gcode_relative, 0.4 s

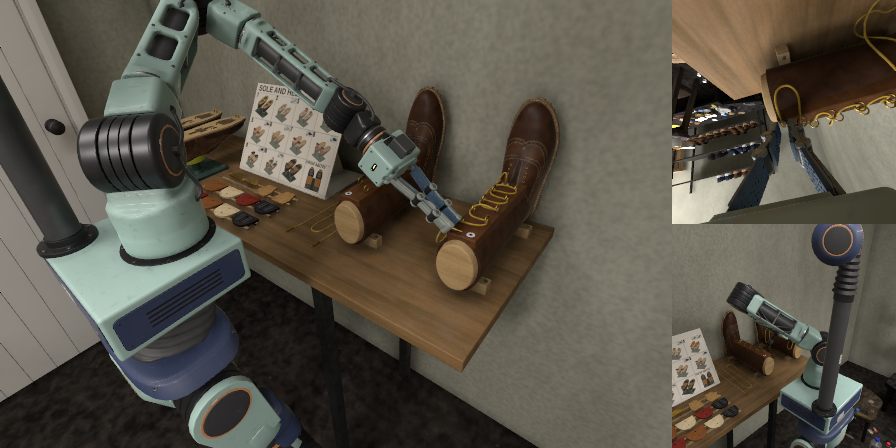R 396 -301 160, 0 -81 -59, 100 0 1, 14. Base. Camera -147 -558 534, 60 59 -54, 66 -75 -8

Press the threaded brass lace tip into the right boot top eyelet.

G91 G1 X-0.4 Y-2.1 Z3.6 A0.0 B0.0 C0.0 S14.0
